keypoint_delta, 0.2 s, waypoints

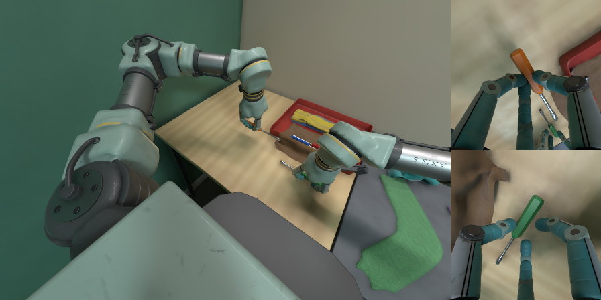R 284 453 250, 20 96 21, -65 29 -70, 32, tips 0 -24 146, 21 12 147, -21 12 146. L 108 393 448, 16 97 19, 63 -25 74, 7, tips 0 19 146, 6 -5 147, -6 -6 146. Base. Camera 482, 0 77 64, 100 0 0

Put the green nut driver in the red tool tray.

R501508501505499504500502497t500500500i500500500m500500500 L500500500497501497503499503t500488494i485511488m515511488 B500500500
